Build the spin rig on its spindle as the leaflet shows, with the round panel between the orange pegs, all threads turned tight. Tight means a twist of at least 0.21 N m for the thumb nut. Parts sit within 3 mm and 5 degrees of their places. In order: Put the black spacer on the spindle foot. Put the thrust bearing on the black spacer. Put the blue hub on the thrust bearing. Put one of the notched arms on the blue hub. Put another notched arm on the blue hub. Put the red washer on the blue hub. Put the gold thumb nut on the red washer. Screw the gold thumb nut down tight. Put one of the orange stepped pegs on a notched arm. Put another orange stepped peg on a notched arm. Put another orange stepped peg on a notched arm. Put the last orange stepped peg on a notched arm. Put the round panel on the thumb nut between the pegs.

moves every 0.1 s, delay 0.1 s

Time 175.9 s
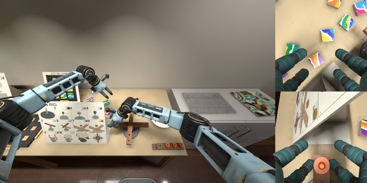C543 R460644325444583499499500600040t519472631i519528631m481520634r481481634e560591292 L447618367524594525572500430042t519529631i519471631m481472631r481528631e402564283 E500543

Rt500494500i500506500m500505499r500495499
Rt500498500i500503500m500513497r500487498
Rt500502500i500498500m500509498r500490498
Rm500504498r500495498
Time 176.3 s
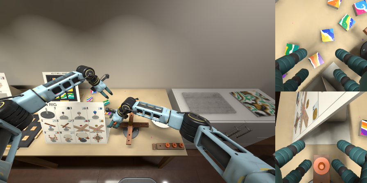C543 R460644325444583499499500600047t519469631i519532631m481530632r481471632e560591292 L447618367524594525572500430042t519529631i519471631m481472631r481528631e402564283 E500543

Ri500497500
Rt500501500
R501498499t500501500m500499500
R501490499m500499500
R503479498
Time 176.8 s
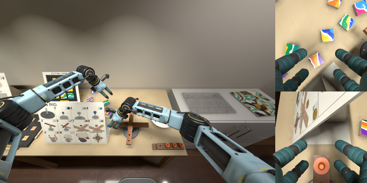C543 R460643325444583499499500600042t519471631i519529631m481529631r481471631e560590292 L447618367524594525572500430042t519529631i519471631m481472631r481528631e402564283 E500543

R513470494
R527467490
R545473485
R559481481500501500500
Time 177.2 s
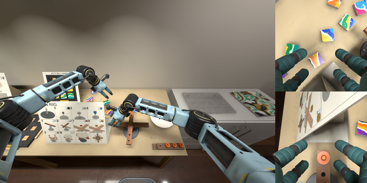C543 R465635323444583500499499600042t519471631i519529631m481529631r481471631e565588293 L447618367524594525572500430042t519529631i519471631m481472631r481528631e402564283 E500543

R568490479499504500500r500501500
R571496477499507499500
R572502477499509498500
R572505476499510498500
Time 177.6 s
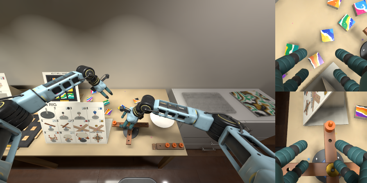C543 R486631318444583503504499600042t519471631i519529631m481529631r481471631e585587290 L447618367524594525572500430042t519529631i519471631m481472631r481528631e401564283 E500543

R572509477499511498500
R571511477499511498500
R571515478499512498500
R570518478499511498500
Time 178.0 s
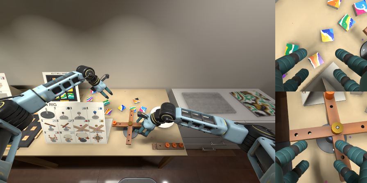C543 R509634312446584510516499599042t519471631i519529631m481529631r481472631e606585278 L447618367524594525572500430042t519529631i519471631m481472631r481528631e401564283 E500543

R569523479498511498500
R568527479498511498500
R565531480499512498500
R562534481499512498500
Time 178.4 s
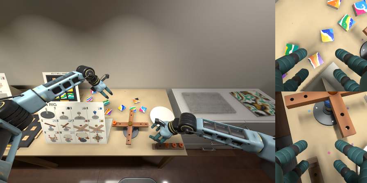C543 R533643305450585516531500595042t519471631i519529631m481529631r481472631e624576257 L447618367524594525572500430042t519529631i519471631m481472631r481528631e401565283 E500543

R553534483499510499500
R542531486500508499500
R527522491500505499500
hold
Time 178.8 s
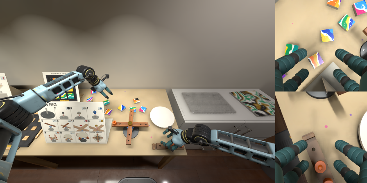C543 R547652302452585521539500592042t519471631i519529631m481529631r481472631e628571249 L447618367524594525572500430042t519529631i519471631m481472631r481528631e401565284 E500543

hold
hold
hold
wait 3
R498499499
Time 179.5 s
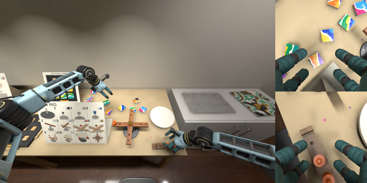C543 R550654301453586521541500591042t519471631i519529631m481529631r481472631e629570247 L447618367524594525572500430042t519529631i519471631m481472631r481528631e401565284 E500543

hold
hold
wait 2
R498512498i500499500
R496523497
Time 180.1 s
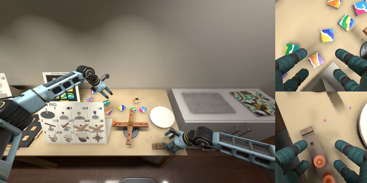C543 R549654301453586521541500591042t519471631i519529631m481529631r481472631e629571248 L447618367524594525572500430042t519529631i519471631m481472631r481528631e401565284 E500543

R497531497
R498529498500501500500
R500520498
R500511498
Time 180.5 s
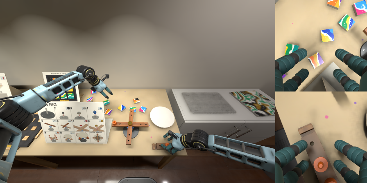C543 R548662300453586521541500591041t519471631i519528631m481529631r481472631e627575249 L447618367524594525572500430042t519529631i519471631m481472631r481528631e401565284 E500543

hold
hold
hold
hold
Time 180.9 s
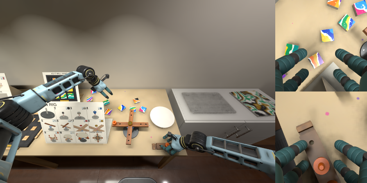C543 R548665300453586521541500591041t519471631i519528631m481529631r481472631e626577250 L447618367524594525572500430042t519529631i519471631m481472631r481528631e401565284 E500543

Rm500492501r500507502
Rm500494502r500506502
Rm500493502r500506502
Rm500491500r500509500
Rm500490499r500510499
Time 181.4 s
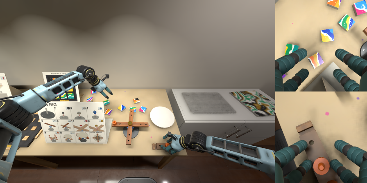C543 R548665300453586521541500591041t519471631i519528631m481522633r481478633e626577250 L447618367524594525572500430042t519529631i519471631m481472631r481528631e401565284 E500543

Rm500489498r500511499
Rm500489498r500511498
Rm500489498
Rm500489497r500511497
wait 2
R500492499
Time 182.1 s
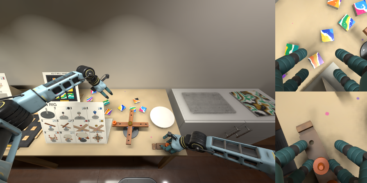C543 R548665300453586521541500591041t519471631i519528631m481518634r481481634e626577250 L447618367524594525572500430042t519529631i519471631m481472631r481528631e401565284 E500543

R499483500
R497466501500501500500
R493453504500503500500
R484447512500505500500
